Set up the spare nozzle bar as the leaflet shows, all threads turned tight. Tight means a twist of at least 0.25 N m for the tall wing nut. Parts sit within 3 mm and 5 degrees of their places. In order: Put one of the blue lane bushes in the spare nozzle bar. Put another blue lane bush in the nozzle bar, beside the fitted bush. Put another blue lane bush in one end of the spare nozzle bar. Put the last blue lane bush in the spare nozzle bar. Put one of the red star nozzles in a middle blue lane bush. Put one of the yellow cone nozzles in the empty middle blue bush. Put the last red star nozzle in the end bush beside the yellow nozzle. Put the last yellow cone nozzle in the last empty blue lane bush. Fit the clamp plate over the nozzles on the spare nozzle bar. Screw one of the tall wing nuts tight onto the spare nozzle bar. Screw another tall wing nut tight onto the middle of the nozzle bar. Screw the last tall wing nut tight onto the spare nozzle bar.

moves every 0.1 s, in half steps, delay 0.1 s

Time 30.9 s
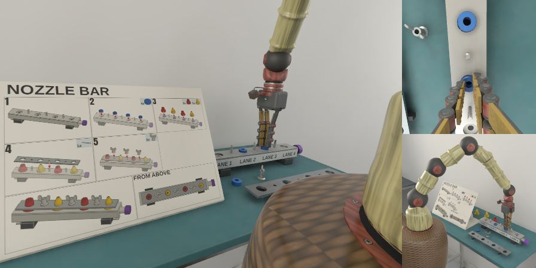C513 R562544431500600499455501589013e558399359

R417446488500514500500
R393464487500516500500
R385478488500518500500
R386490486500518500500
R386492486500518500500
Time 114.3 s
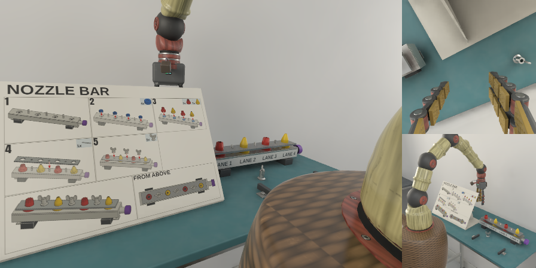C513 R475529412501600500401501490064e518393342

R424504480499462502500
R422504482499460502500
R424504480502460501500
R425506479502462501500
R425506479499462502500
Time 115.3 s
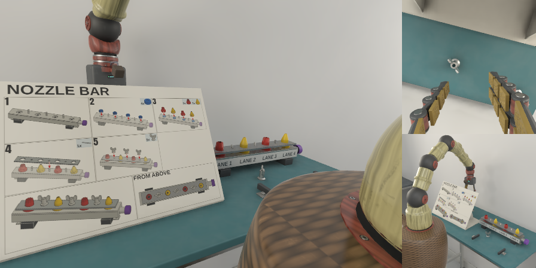C513 R434534403501600500432501427064e496405340

R427510480500462503500
R429510480500462503500
R429510480502460501500
R431512481500460500500
R435514482500462500500
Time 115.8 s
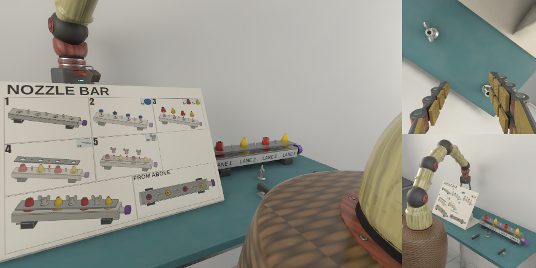C513 R414537398501600500462501408064e484414339

R440516483500462503500
R448520485500462503500
R462524487500462503500
R475526490500466500500
R487522494502474501500
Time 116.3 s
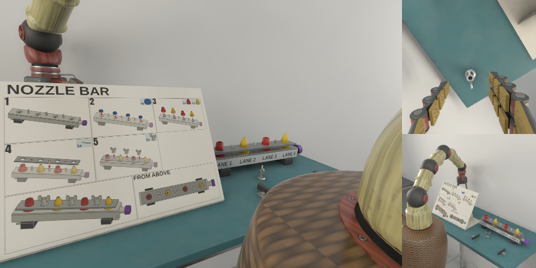C513 R400544394501600500495500400064e475424338

R495514496500484503500
hold
R503496500500498500500
hold
hold
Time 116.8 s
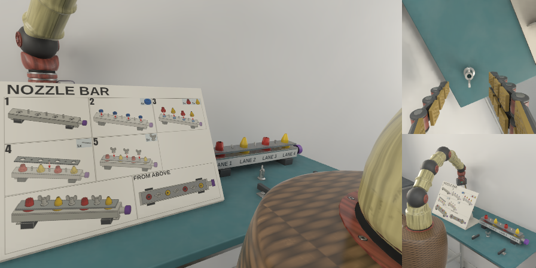C513 R398547394500600500506500400064e473427338

R507520501500504500462
R510542500500506500500
R511556499
R506550499
R504530498500500503500
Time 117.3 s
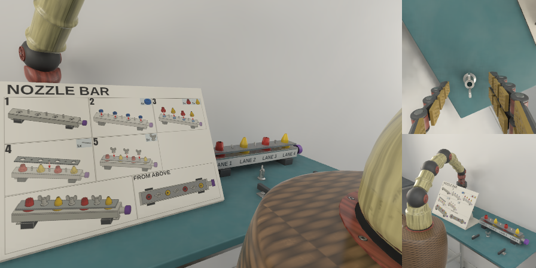C513 R399556394501600500503500400061e472432340

hold
hold
hold
hold
hold
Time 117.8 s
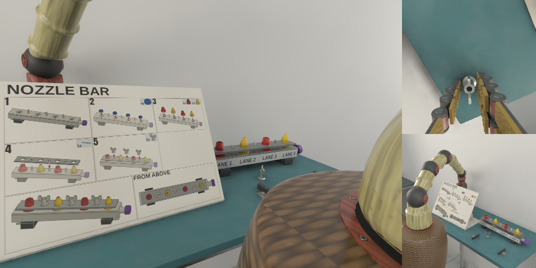C513 R399559394500600500503500400026e472434340

hold
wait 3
R506496499
hold
hold
hold
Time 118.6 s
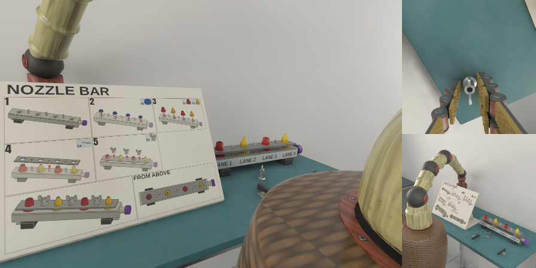C513 R400559394500600500503500400026e472434340

R504496498500500500482
hold
hold
hold
hold
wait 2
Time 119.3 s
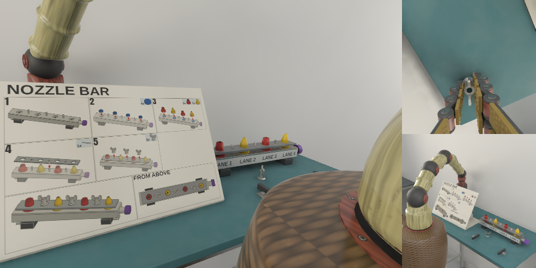C513 R400559394500600500503500400014e472434340

hold
hold
hold
R504480498
R507454501
R529434505
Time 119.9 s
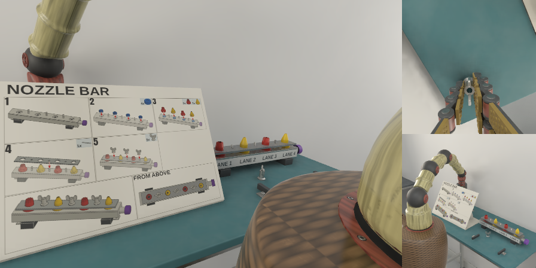C513 R400556394500600500503500400013e473431340

R564432513
R593440518
R607448523
R609454523
R608460525500498497500
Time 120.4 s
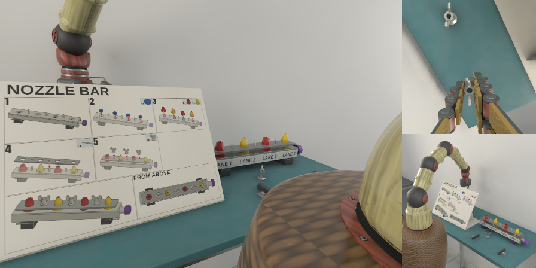C513 R419543398499600500503500400013e484416340

R608460525
R610462526
R610460526
R611462527
R611464527
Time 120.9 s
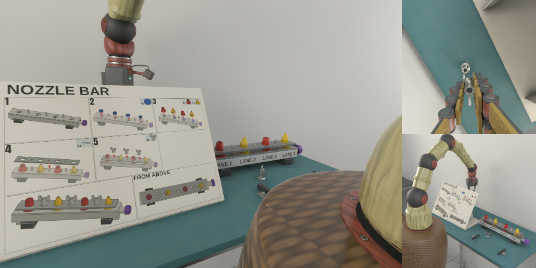C513 R450532406499600500504500400013e504400340

R610466529
R611466527501498498500
R611468527
R613470525
R612472523
